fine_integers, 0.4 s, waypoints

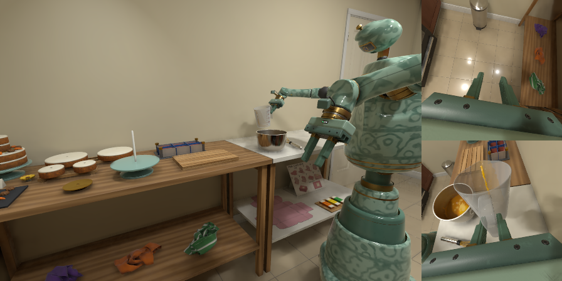R 591 -429 1085, 41 60 -69, 83 -56 1, 22. L 328 573 1039, 36 37 -85, 72 -70 0, 36. Base. Camera 362 1166 1222, 41 -88 -22, -91 -42 -3
59097,-42858,108502,-22847,-12225,-9945,2166,32754,57324,103868,-26150,-11024,-7365,3589,0,0,0

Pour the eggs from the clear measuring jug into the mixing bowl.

62024,-49217,101502,-24570,-7545,-12849,0,32704,57247,103777,-26005,-11090,-7425,3589,36,27,-2
